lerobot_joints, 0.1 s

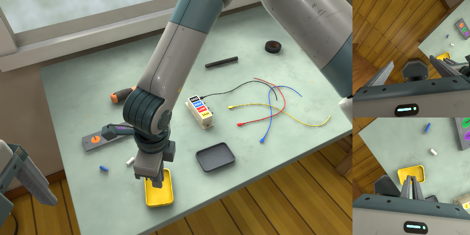R joints -55 141 39 122 -79 54 -113, 506 -252 48, -1 0 -100, 0 -100 0, 8. L joints 112 12 -90 79 110 -98 69, 621 -5 281, 0 0 -100, 0 -100 0, 128. Torso joints 627. Camera 392 57 668, 13 -64 -76, -98 -19 -1
{"right_j1.pos": -54.7, "right_j2.pos": 140.9, "right_j3.pos": 38.8, "right_j4.pos": 122.4, "right_j5.pos": -78.5, "right_j6.pos": 54.3, "right_j7.pos": -112.7, "right_grip.pos": 6, "left_j1.pos": 112.0, "left_j2.pos": 11.5, "left_j3.pos": -90.0, "left_j4.pos": 78.6, "left_j5.pos": 110.3, "left_j6.pos": -98.4, "left_j7.pos": 68.6, "left_grip.pos": 100, "t1.pos": 627.1}

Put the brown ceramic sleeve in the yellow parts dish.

{"right_j1.pos": -54.8, "right_j2.pos": 140.9, "right_j3.pos": 38.7, "right_j4.pos": 122.5, "right_j5.pos": -78.9, "right_j6.pos": 54.0, "right_j7.pos": -112.5, "right_grip.pos": 0, "left_j1.pos": 112.1, "left_j2.pos": 11.5, "left_j3.pos": -90.0, "left_j4.pos": 78.6, "left_j5.pos": 110.3, "left_j6.pos": -98.4, "left_j7.pos": 68.6, "left_grip.pos": 100, "t1.pos": 626.3}
